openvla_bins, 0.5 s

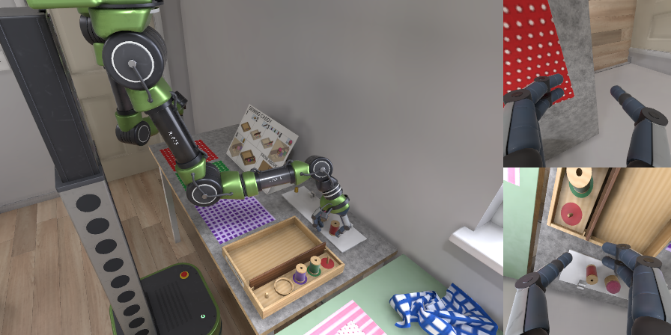R 259 208 970, -1 83 55, -85 -30 44, 43, tips 0 -31 146, 12 30 146, -12 29 147. L -408 -257 1641, -12 57 81, -27 -81 52, 69, tips 0 44 146, 12 -43 146, -12 -43 146. Base. Camera 837, 0 -83 -56

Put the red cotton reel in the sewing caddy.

160 106 179 129 72 91 88 128 128 128 128 128 128 128 128 128 128 128 128 128 128 128 141 128 128 128 128 128 128 128 128 128 128 128 128
